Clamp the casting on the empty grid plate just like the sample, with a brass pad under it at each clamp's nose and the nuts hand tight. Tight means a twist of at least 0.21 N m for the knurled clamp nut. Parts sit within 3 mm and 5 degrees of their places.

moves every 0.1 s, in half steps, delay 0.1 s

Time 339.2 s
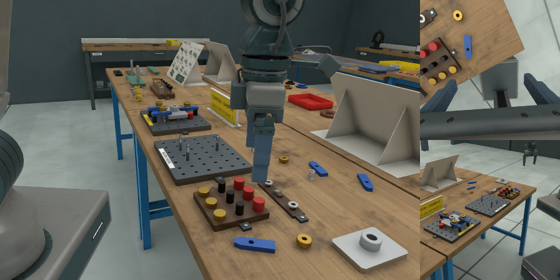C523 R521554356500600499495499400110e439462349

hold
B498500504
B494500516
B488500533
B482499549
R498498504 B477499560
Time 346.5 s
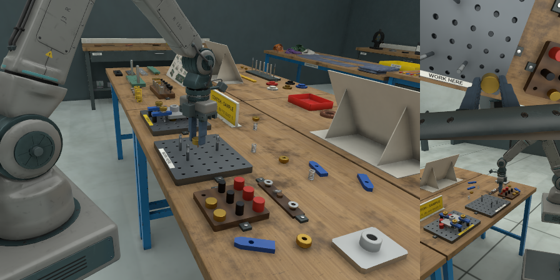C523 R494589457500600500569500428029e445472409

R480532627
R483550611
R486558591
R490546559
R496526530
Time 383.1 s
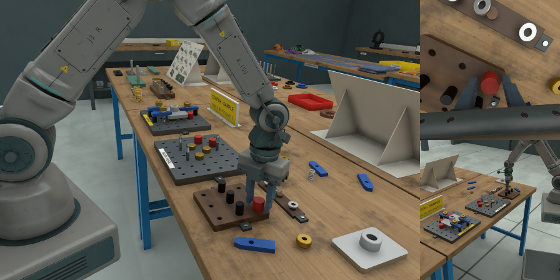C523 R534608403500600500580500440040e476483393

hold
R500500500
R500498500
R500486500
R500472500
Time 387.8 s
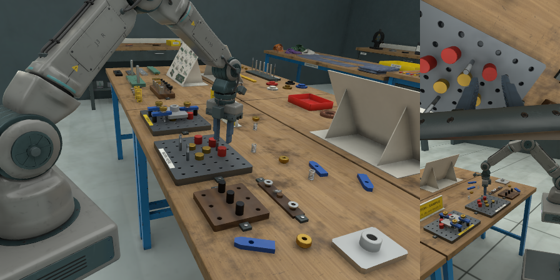C523 R515596476500600500580500440037e461489425

R498496411500500500495
R495500383
R494500370
R495500362e485460437
R494500365
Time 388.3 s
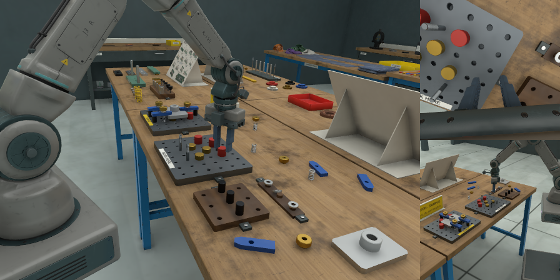C523 R514595452500600501580500440032e459479412

R494502381
R495502404
R498508436
R500512468
R500510488
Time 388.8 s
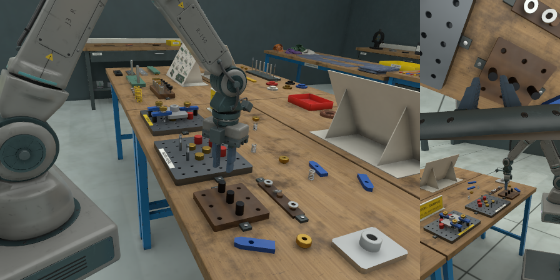C523 R513595424500600501580501440032e457473399

R499504498
hold
hold
R500520500
R500538500
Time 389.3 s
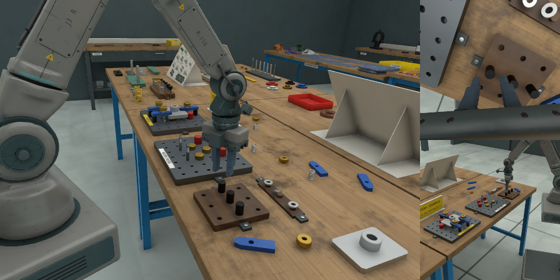C523 R512597423500600500580501440032e457473399

R500544500
R500538500499500498500
R500528500
R500520500
hold
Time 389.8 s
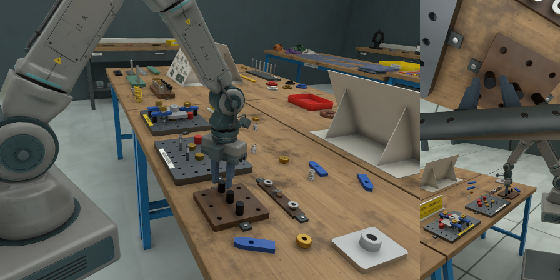C523 R512606423500600500580500440032e463477403

R500502500500502500468
hold
R500500500500500500500
hold
R500498500
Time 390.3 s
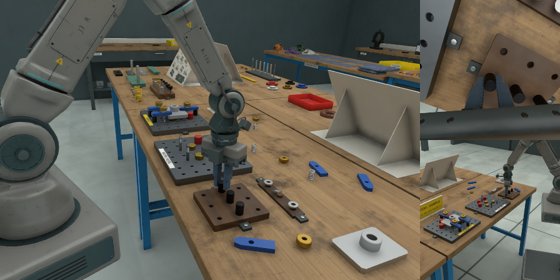C523 R513607423500600500580500440019e463478403

R500490500
R500476500
R498448501
R496424505
R487416517
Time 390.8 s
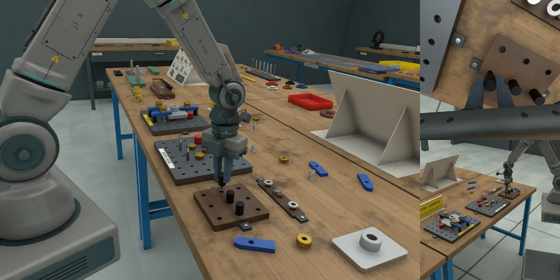C523 R512600423500600500580500440019e460475402

R474426536
R455452563
R439478586
R428494599
R423500607
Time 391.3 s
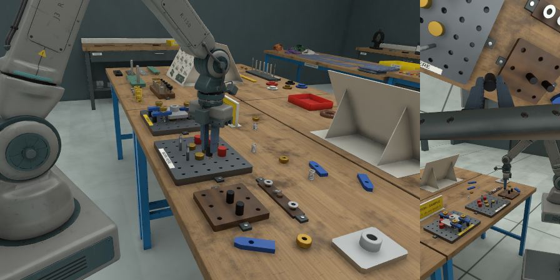C523 R500586441501600500580499440019e446469401

R421500608
R421504608
R421516608501500502500
R425532606
R434550593
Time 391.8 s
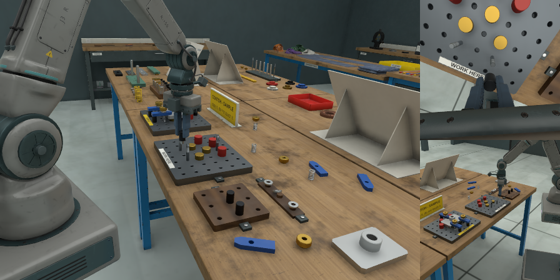C523 R481589466500600500580499440019e441471411

R444558576
R465546548
R482528524
hold
hold
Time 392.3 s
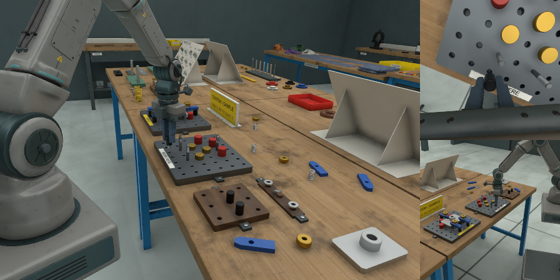C523 R470600481500600500580500440019e440479425

hold
hold
R500508500
R500516500
R500516500
R500512500
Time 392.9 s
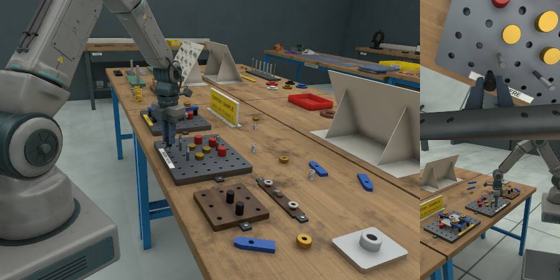C523 R470602481500600500580500440019e440480426

R500516500
R500520500
R500518500
R500512500
hold
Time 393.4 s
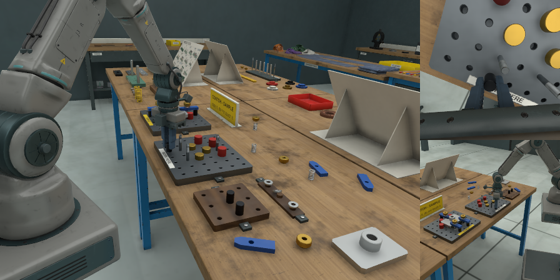C523 R470606481500600500580500440019e441482428

hold
R500500500
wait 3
R500500500500500500510
R500500500500500500509
hold
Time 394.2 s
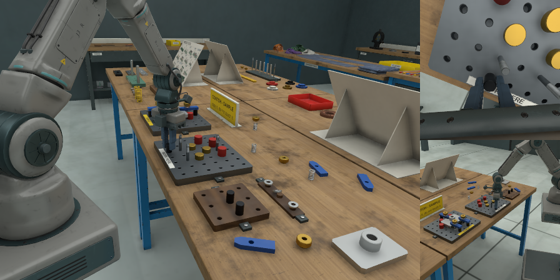C523 R470606481500600500580500440029e441482428

hold
R500496500
R500488500
R502470499
R502442499
R502430496
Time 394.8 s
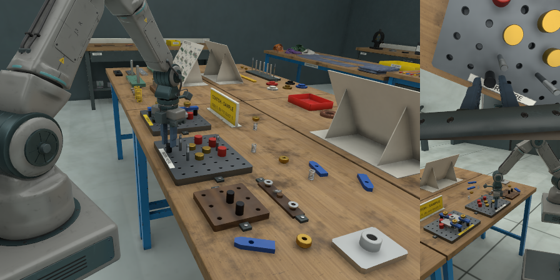C523 R470602481500600500580500440028e441481427

R506444487
R520468470498500501500
R541488442
R558496416500500500504
R569500396
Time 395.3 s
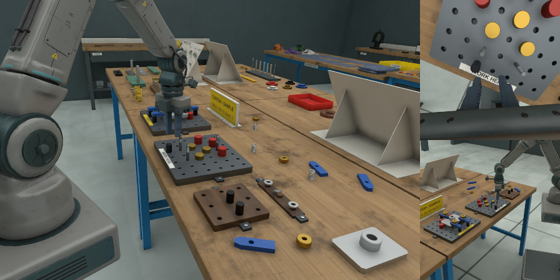C523 R476592472500600500580500440028e440475418

R575500390
R578500386
R578500386
R578500386
R576500387
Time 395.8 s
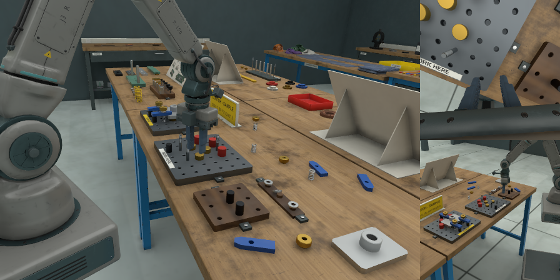C523 R496592443500600500580500440032e447470405

R577498389
R574502393
R565512405
R550518427
R530522455
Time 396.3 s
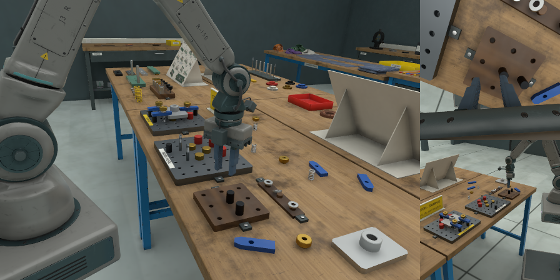C523 R515593415500600500580500440032e456471395

R513520479
R505512493
hold
hold
hold
R497518499
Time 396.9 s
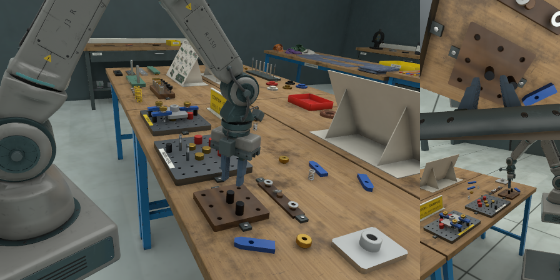C523 R518596411500600500580500440032e461473394

R496536498
R496544498
R497540499
R497530499
R500520500
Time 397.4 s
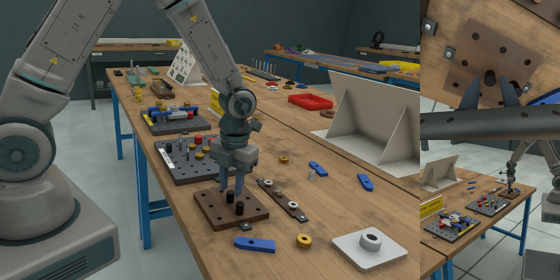C523 R517604411500600500580500440032e465476396

hold
R500502500500500500468
hold
hold
hold
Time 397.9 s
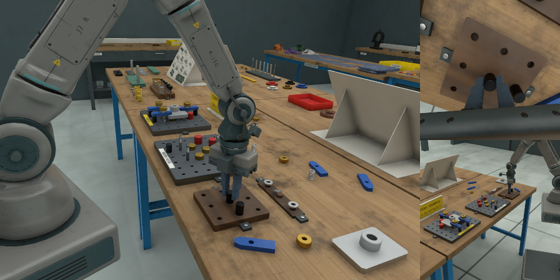C523 R517607411500600500580500440019e467477396

R500498500
R500484500
R500470500
R500462500
R497464502
R488478516
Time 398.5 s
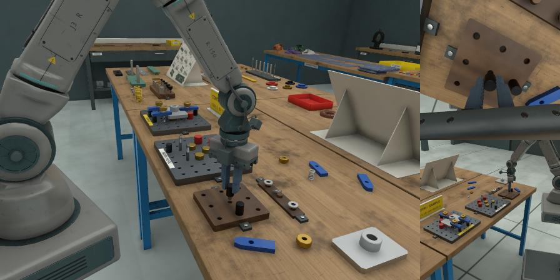C523 R517601411500600500580500440019e464475395

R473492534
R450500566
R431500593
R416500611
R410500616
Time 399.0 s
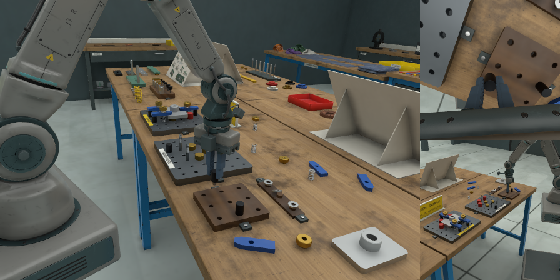C523 R505599426500600500580500440019e457472399

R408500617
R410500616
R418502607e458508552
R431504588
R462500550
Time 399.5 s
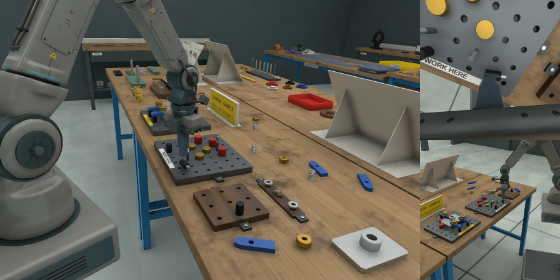C523 R482600456500600499580499440000e445473412

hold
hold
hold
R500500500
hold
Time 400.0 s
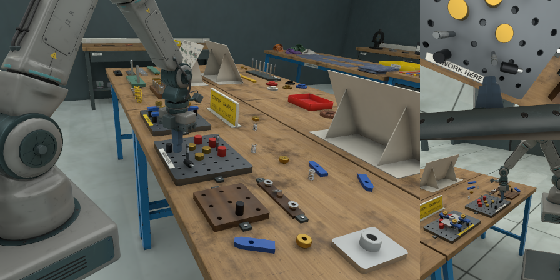C523 R479600460500600500580500440000e442474415

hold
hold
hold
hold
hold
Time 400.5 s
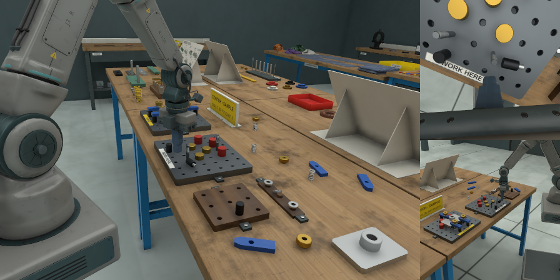C523 R480600460500600500580500440000e443474415

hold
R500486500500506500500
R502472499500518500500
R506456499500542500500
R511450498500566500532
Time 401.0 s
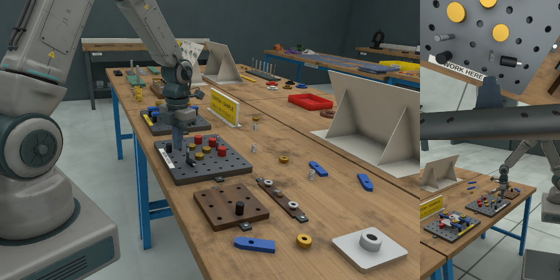C523 R480596460500600500574500433000e441473414

R515464498500588500500
R518486499500602500500
R520500498499608503500
R520502498499608503500
R520500498500608500500
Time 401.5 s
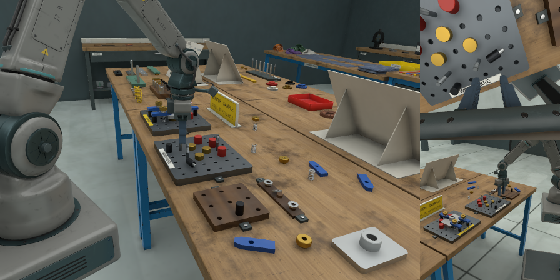C523 R484590459499600500497500400032e437472414

R517502497500606500500
R515514498500596500500
R515528498500580500500
R511532498500554500500
R504526500500528500500
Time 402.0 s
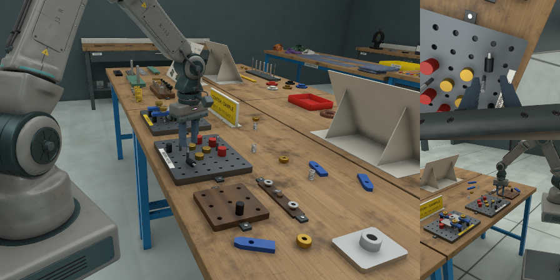C523 R488594459500600500423500436032e435475421

R502514499499510498500
hold
R500500500500500500500
hold
R500502500
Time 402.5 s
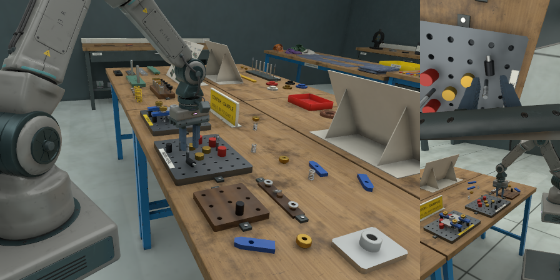C523 R489596459500600500418500442032e435477423

R500522500
R501542497
R502548499
R502544499503502501500
R500534500
